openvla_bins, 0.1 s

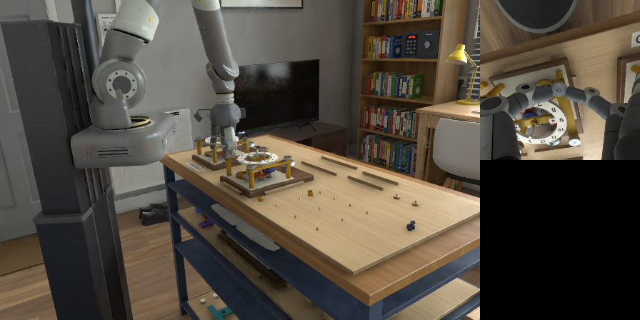R -40 -17 1252, 5 95 30, -24 -28 93, 18, tips 0 -23 158, 30 117 164, 0 18 160, -30 115 165. Base. Camera 461, -5 -95 -30

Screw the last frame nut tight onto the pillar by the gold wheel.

128 128 128 130 169 141 5 128 130 129 128 128 128 128 127 128 128 128 128 128 128 128
